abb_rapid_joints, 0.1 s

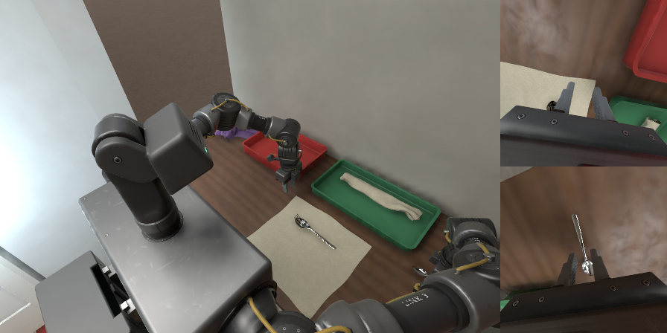R joints 84 29 -122 53 -53 12 33, 647 -387 861, 10 0 -100, -100 2 -10, 27. L joints 88 18 -112 77 -66 2 60, 587 187 909, 3 0 -100, 100 1 3, 34. Torso joints 824. Base. Camera 10 -310 1755, 44 58 -68, 73 -67 -9
T_ROB_R: MoveAbsJ [83.6,28.8,-121.7,53.4,-52.8,12.2,32.9], vmax, fine, tool0;
T_ROB_R: g_MoveTo 26.8;
T_ROB_L: MoveAbsJ [87.8,18.4,-112.4,76.9,-66.1,1.6,60.1], vmax, fine, tool0;
T_ROB_L: g_MoveTo 34.5;
Set_torso [824.3];
Set_base [0.0,0.0,0.0];

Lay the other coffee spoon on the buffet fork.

T_ROB_R: MoveAbsJ [83.4,28.8,-121.7,53.2,-52.6,12.2,32.9], vmax, fine, tool0;
Set_base [-0.2,0.0,0.0];
